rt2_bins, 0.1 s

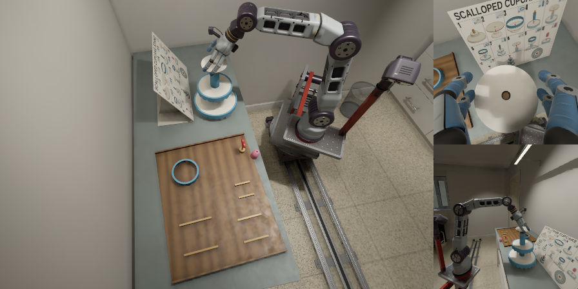R 476 -567 301, 16 -54 -83, -96 -27 -1, 113, tips 18 -65 147, 18 64 146, -18 65 147, -18 -65 147. Base. Camera 1236 -211 1001, -46 -20 -87, -39 92 -1

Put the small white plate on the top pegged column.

0 128 129 124 127 130 128 26 128 128 128 128 128 128 128 128 128 128 128 128 128 128 128
